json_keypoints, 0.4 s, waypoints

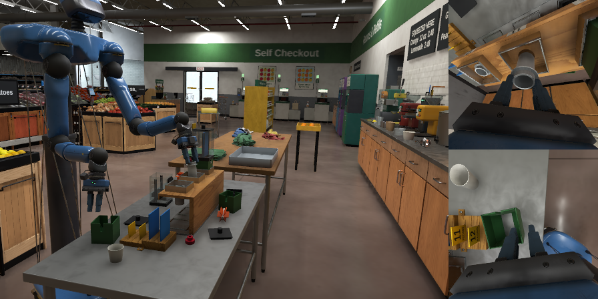R 368 -384 126, 7 -30 -95, -97 -23 0, 24. L 651 14 275, 36 -26 -90, 54 84 -3, 42. Base. Camera 1231 -1535 634, -26 95 -18, 96 26 3
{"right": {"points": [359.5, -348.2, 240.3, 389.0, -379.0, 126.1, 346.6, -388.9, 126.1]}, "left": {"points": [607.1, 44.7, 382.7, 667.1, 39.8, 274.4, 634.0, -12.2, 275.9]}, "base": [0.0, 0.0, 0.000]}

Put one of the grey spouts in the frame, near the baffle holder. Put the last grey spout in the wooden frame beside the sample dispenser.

{"right": {"points": [359.5, -348.1, 240.3, 389.0, -379.1, 126.1, 346.5, -388.9, 126.1]}, "left": {"points": [603.0, 45.5, 373.7, 660.5, 36.5, 265.6, 632.6, -7.3, 266.9]}, "base": [0.0, -0.1, 0.000]}
